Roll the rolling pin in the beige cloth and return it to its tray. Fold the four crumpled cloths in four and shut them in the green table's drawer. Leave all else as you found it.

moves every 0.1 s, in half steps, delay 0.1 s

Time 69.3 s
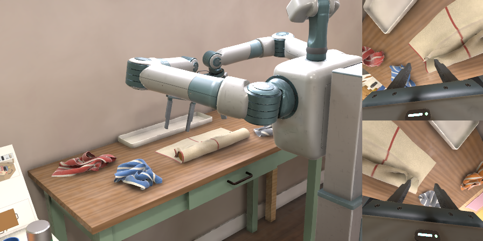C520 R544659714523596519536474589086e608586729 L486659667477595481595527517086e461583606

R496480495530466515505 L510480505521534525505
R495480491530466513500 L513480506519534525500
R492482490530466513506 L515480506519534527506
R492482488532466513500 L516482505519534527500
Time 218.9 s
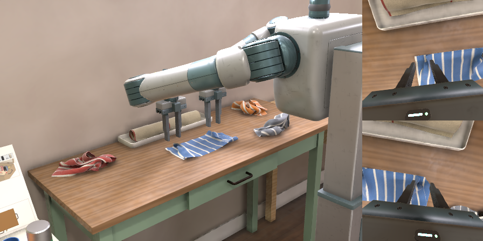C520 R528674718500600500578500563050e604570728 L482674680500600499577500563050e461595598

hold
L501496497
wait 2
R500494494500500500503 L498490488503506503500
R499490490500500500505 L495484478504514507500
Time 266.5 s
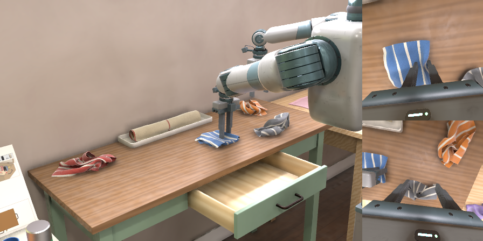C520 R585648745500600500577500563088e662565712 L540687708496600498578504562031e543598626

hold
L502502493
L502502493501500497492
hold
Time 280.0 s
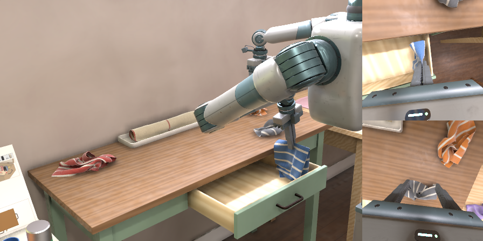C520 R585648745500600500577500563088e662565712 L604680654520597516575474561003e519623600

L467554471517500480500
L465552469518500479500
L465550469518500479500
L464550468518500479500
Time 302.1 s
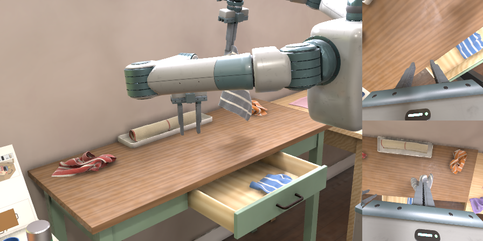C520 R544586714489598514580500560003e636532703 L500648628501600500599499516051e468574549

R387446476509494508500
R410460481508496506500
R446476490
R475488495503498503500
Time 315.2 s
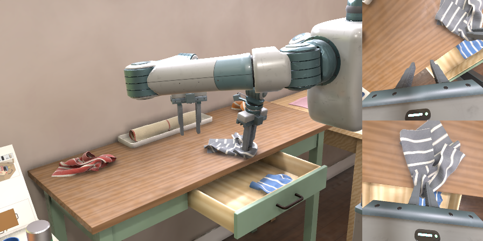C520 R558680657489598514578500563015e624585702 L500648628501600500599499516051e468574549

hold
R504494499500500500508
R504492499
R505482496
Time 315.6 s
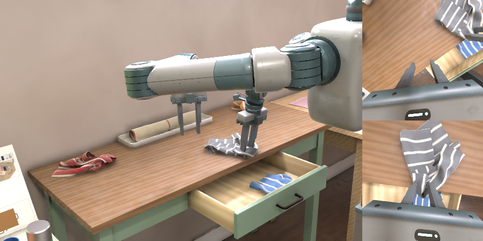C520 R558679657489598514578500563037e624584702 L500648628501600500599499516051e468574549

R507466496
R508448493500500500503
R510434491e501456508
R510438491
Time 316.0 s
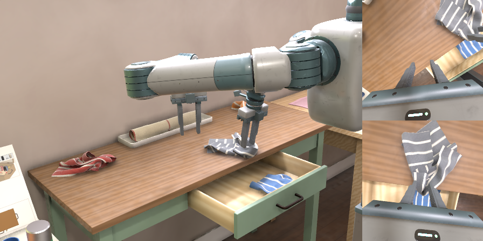C520 R558674656489598514578500563040e624582702 L500648628501600500599499516051e468574549

hold
R505480496
hold
hold
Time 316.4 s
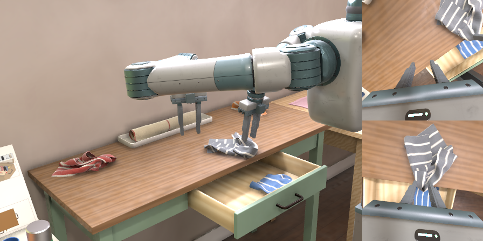C520 R559668656489598514578500563040e624577703 L500648628501600500599499516051e468574549

hold
R509494510498502501500 L507502515501492502497
R516488522498504501503 L512506532501484502500
R524482542496508499500 L519514559501474502500
R532478559496510499500 L526520578500466500500
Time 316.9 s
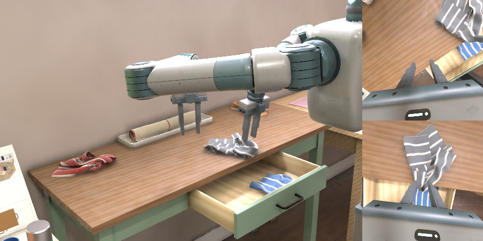C520 R560667657489599513578500562043e626576704 L500649629500600500598500519048e469574551

R536478570495512497500 L530524591500458500500e531516593
R538476576495512497500 L533528594500456500496
R534478579493514498500 L535528594501454502500
R534480579493514498503e569474517 L538530591501456502500
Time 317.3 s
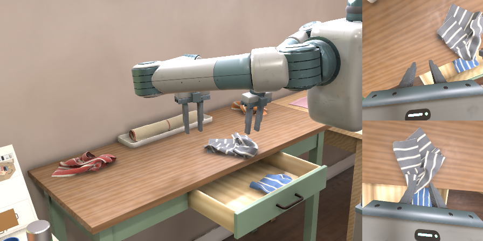C520 R565664667491599511582501558043e636573708 L504653643501600500592500539044e473577564

R533484582493514498500e566478514 L539532588501456502500
R530488585495512497500 L541534587501456502500
R527492588494514496500 L543536587501458502500
R524496593494516496500 L547536586503462501500
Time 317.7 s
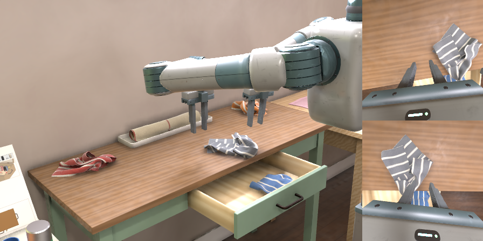C520 R570661680493599508586502551046e648569711 L510658658500600499580501561044e480581579

R518498599492518496500 L548538583503466501500
R507498605492518496500 L548540583503468501500
R497498613492518494500 L550540581503470501500
R489496615494518494500 L549542579502470499500e576526578
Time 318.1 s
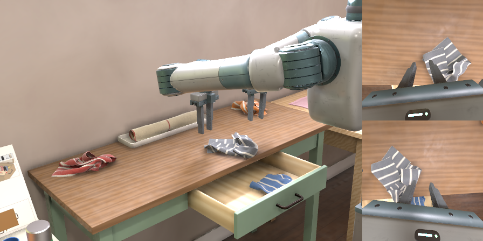C520 R573661696496600504590502543046e655569712 L517665672500600499565501576044e489586592

R487498603494516496500 L541538567502474499500
R489498582497514497500 L530530553503480501500
R491498549 L519518532503488501500
R495496523
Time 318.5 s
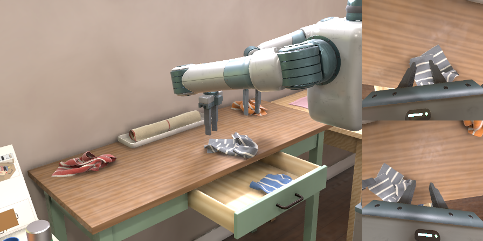C520 R571661714499600500594501534046e653570711 L524671684500600499553501585044e500589603

hold
hold
hold
L501498497
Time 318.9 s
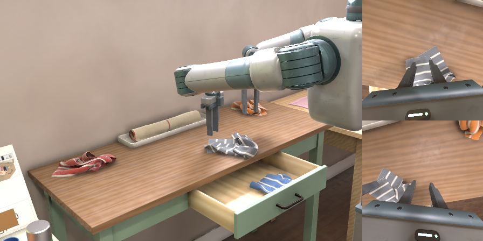C520 R570661717500600500595501533046e653570711 L525672686499600500551500586044e502590605

hold
hold
R499496496 L501496497
hold
hold
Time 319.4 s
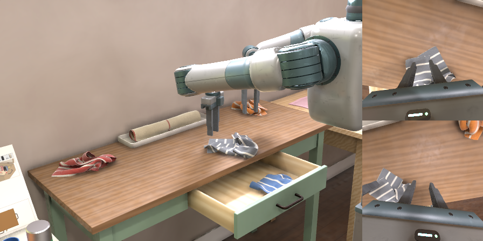C520 R570661717499600500595501533046e653570711 L525672686499600500551500586044e502590605

R499498496 L501506496
L498516494
L498532494
L498542492
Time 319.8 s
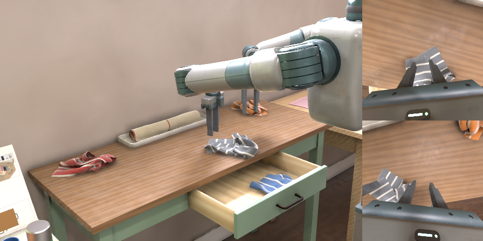C520 R570661717499600500595501533046e652570711 L525673686500600500551500586044e502591605

L498548492
L498550492
L498544492
L498534494
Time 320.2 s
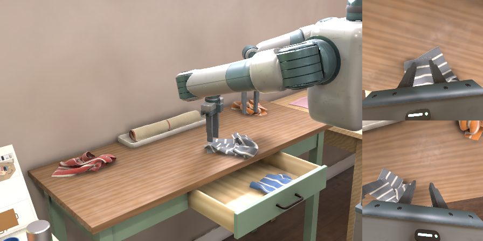C520 R570661717499600500595501533046e652570711 L525681685500600500551500586044e504595604

hold
L501508496
hold
hold
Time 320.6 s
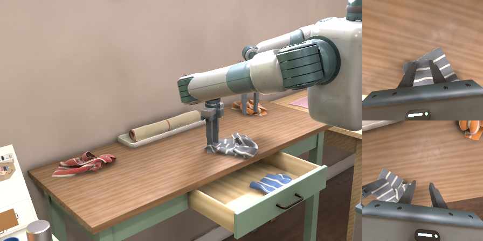C520 R570661717499600500595501533046e652570711 L525685685500600500551500586044e505598604

L499498496
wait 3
L499498496
hold
hold
L499498496
L499500496
L499502496
L499504498
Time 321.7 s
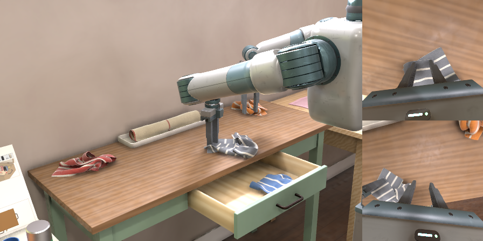C520 R570661717499600500595501533046e652570711 L524685685499600500551500586044e505598604

L501506497
L501506497499500498497
L501504496500500500490
L499504496
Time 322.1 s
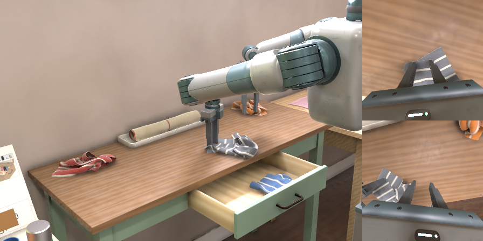C520 R570661717499600500595501533046e652570711 L525687685500600500551500586041e505599604

hold
hold
L499504496500500500493
hold
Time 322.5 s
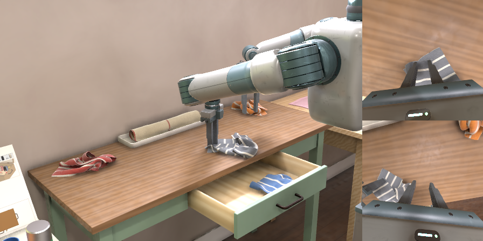C520 R570661717499600500595501533046e652570711 L525687685500600500551500586034e505599604

hold
hold
L501502496500500500493
hold
hold
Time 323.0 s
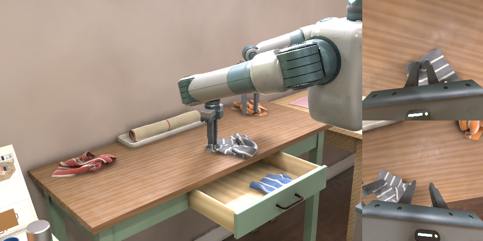C520 R570661717499600500595501533046e652570711 L524687685500600500551500586021e505599604

L501504496
L501504496500500500492
hold
hold
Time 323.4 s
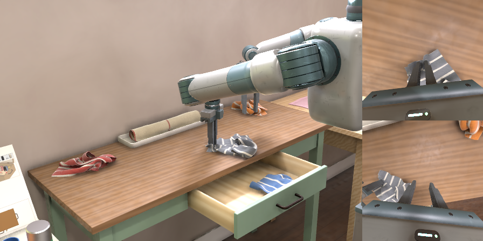C520 R570661717499600500595501533046e652570711 L524687685499600500551500586014e505599604

hold
L501502496499500498495
hold
L499504496
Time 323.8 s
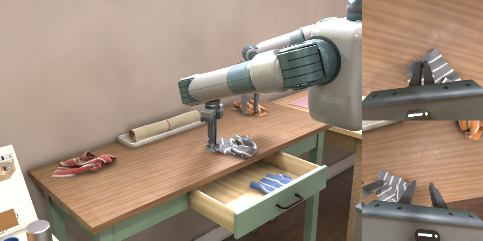C520 R570661717499600500595501533046e652570711 L524687685500600500551500586008e505599604

hold
L501504496500500500495
hold
hold
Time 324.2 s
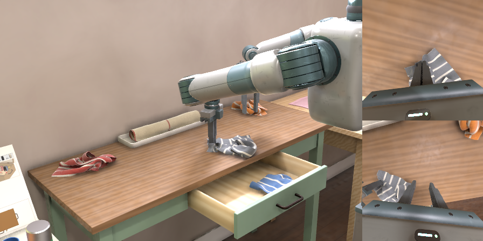C520 R570661717499600500595501533046e652570711 L524687685500600500551500586002e505599604

hold
hold
hold
L501502496
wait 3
L498496494500502500500
L495488491500506500500
L490474489500514500500
L486460488502518499500
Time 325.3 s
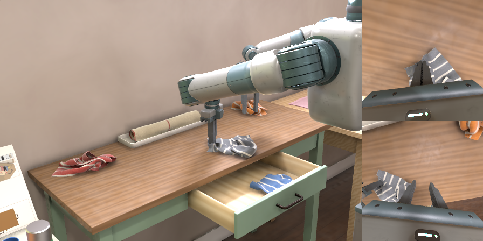C520 R570661717499600500595501533046e652570711 L524686685500600499552501585002e505599604

L485450486502522499500
L485448486500522500500
L485450486500524500500
L486450488500522500500
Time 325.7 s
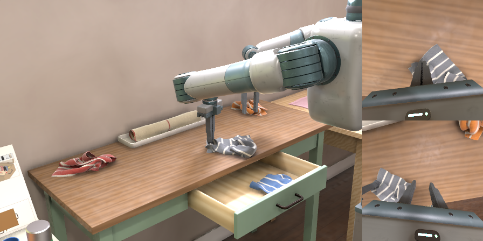C520 R570661717499600500595501533046e652570711 L522680683500600500561500579002e501595601

L488458489500520500500
L488466489500516500500
L493478492
hold
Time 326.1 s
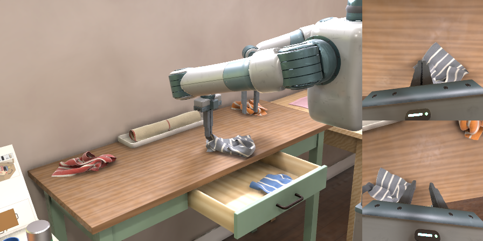C520 R570661717499600500595501533046e652570711 L520673682500600500570500572002e498591600

hold
hold
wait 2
L496494493500508500500
L489488487500518500500
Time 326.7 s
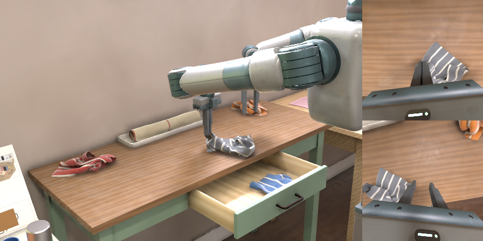C520 R570661717499600500595501533046e652570711 L519672681500600500571500570002e497591600

L479478480500530500500
L472472473500540500500e474476479
Re489496499 L469468468499548498500
L467468469499550498500
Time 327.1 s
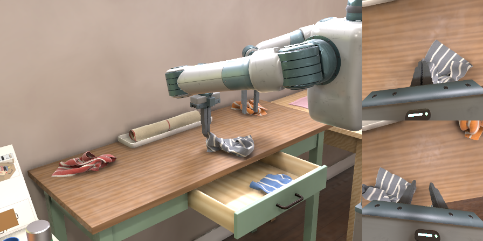C520 R570661717499600500595501533046e652570711 L517669679500600500580500560002e494589597

L467470469499552498500
L467474469500552500500
L469476470500552500500
L467476471500550500500
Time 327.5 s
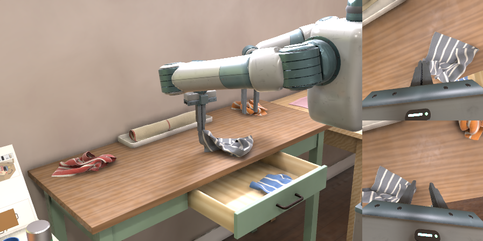C520 R570661717499600500595501533046e652569711 L511665674501600500594500535002e489585592

L469480470500550500500
L470484472500550500500
L470490472500552500500
L470494474498552501500
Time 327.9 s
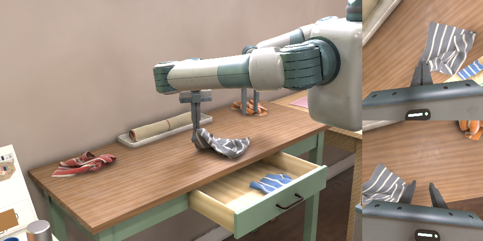C520 R570661717499600500595501533046e652569711 L506662670500600500600500507002e485583588

L470496474498552501500e487492481
L471498476500552500500e488492483
L471498476500552500500e487492481
L471498476500550500500e488492483
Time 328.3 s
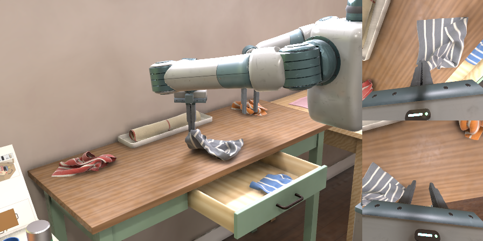C520 R570661717499600500595501533046e652569711 L502661666500600499598500478002e483581584

L473498475500550500500
L471498476500550500500
L474500477500552500500
L474500477500552500500
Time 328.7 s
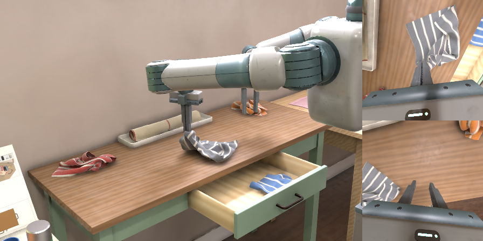C520 R570661717499600500595500533046e652569711 L497661663500600500588500452002e480580580

L474502477500552500500
L474502477500552500500
L474504479500552500500
L475504481500552500500
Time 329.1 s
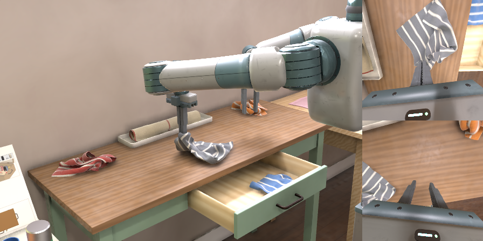C520 R570661717499600500595500533046e652569711 L492662659500600499570499429002e478580576

L475506481500550500500
L475506483500550500500
L480506483501542502500e496496493
L484504489501534502500
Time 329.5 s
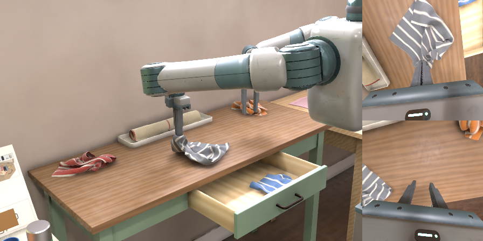C520 R570661717499600500595500533046e652569711 L488663657500600499547499412002e477580573

L491500490501522502500
hold
hold
hold
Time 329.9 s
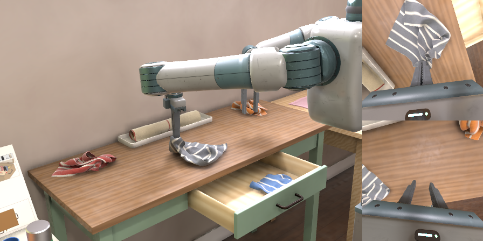C520 R570661717499600500595500533046e652569711 L486663655500600499533500406002e476579572

hold
hold
L502498499
hold
L504500499
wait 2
L501498497
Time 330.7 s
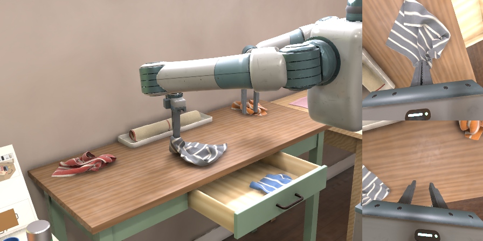C520 R570661717499600500595500533046e652569711 L486664655499600499533500406002e476579572

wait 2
R483498493503494501500
R463498485503486503500
R432498474506476504500
R411498466508468506500
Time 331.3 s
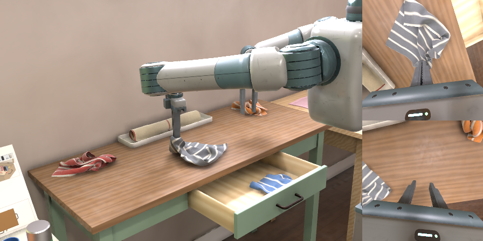C520 R567661716499600501593501537046e651569711 L486664655499600499533500406002e476579572

R397498462511464507500
R390498460513460508500e408508477 L501498497501500497500
R390500460513460508500e407504474
R390500460513460508500e410506470
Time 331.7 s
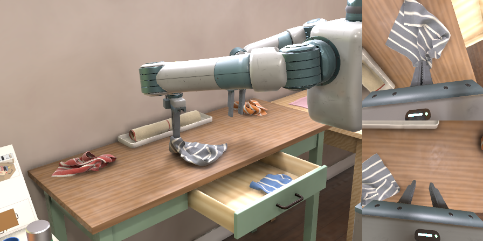C520 R550661710494600506584501554046e638571709 L486664655500600500533500406002e476579572

R391502462511460509500e412508468 L502498499500500500500
R393502463511460509503
R393504463511460509500
R394504465511462509500
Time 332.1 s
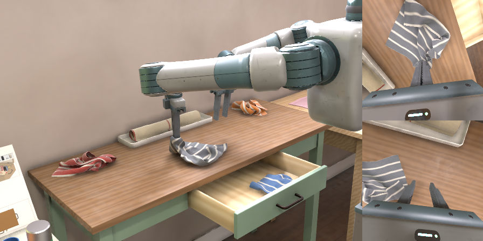C520 R533662704488599510570501572049e624571704 L486664655500600500533500406002e476579572

R393508463509466510500
R395514463507472508500e416526450
R395522463505474509500e417530445
R398530464505476509500e415536439
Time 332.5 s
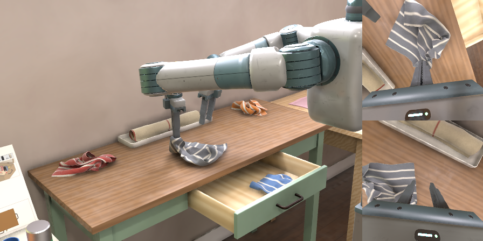C520 R515664698482598512555500584049e611574697 L486664655500600500533500406002e476579572

R398538466504476507500e416544431
R403542467504478507500e412550424
R415538471504480507500e426546428
R436532477502484506500
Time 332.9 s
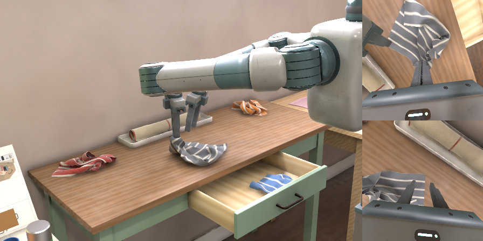C520 R499670693477597511543500590049e598580687 L486664655500600500533500406002e476579572

R461518485
hold
hold
hold
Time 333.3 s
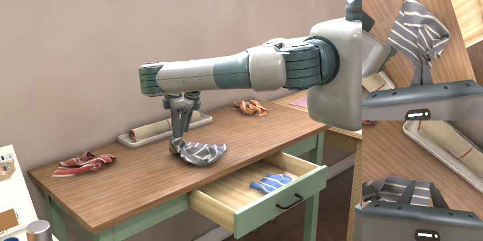C520 R492673690475596510538500592049e591584679 L486664655500600500533500406002e476579572

R504498501
hold
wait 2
R506498500
hold
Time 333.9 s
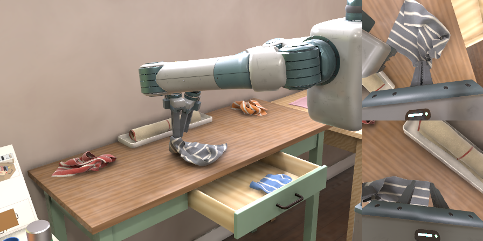C520 R492674690475596510538500592049e591585679 L486664655500600500533500406002e476579572

hold
hold
hold
R504504499
R506512498
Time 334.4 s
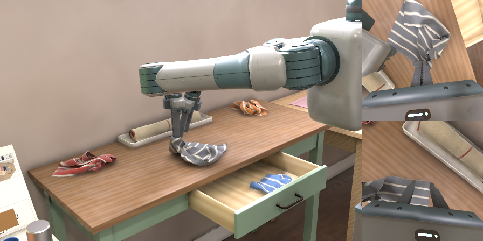C520 R492674691475596510538500592049e591585680 L486664655500600500533500406002e476579572

R506526498
R506536498503500501500
R505544496
R505544496
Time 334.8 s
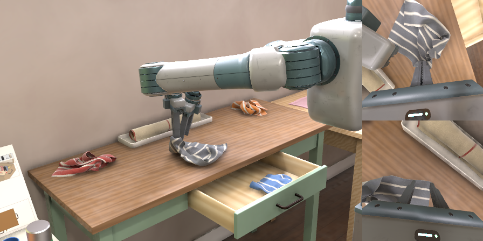C520 R492678691475596510538500592049e591587679 L486664655500600500533500406002e476579572

R505538496
R506530498
R504516499
hold
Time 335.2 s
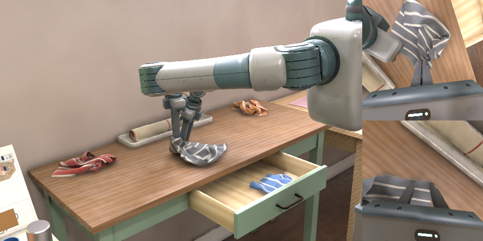C520 R492685690475596511538499592049e591591677 L486664655500600500533500406002e476579572

hold
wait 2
R504500499
R502502499
R502504499
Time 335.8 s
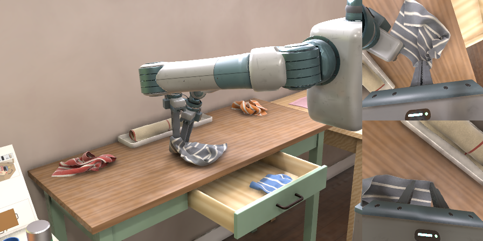C520 R492685690475596511538499592049e590592676 L486664655500600500533500406002e476579572

R502506499
R502506499500500500497
R502506499
L502498499
